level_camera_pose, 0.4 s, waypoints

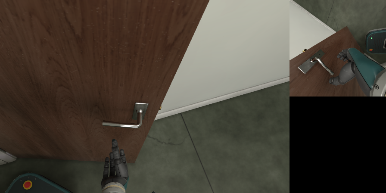R 7 756 168, -15 12 98, 19 98 -9, 77, tips 15 0 124, 21 93 125, 4 93 126, -13 94 121, -27 92 108. Camera 1786, 11 90 41, 99 -12 0
R502689292485512598519598491077t500500500i500500500m500500500r500500500l500500500

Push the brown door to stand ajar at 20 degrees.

R502689293485512598520598491077l500503499
